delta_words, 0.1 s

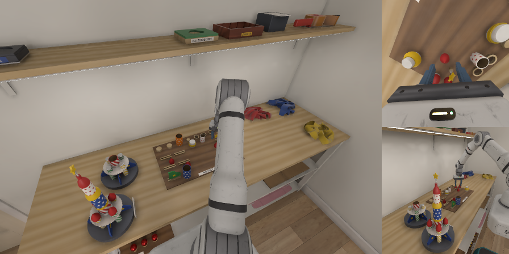R 167 725 715, 0 100 -1, -91 0 42, 51. Camera 1586, 0 66 75, 100 0 0

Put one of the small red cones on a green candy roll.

R down 6 tipaway 0
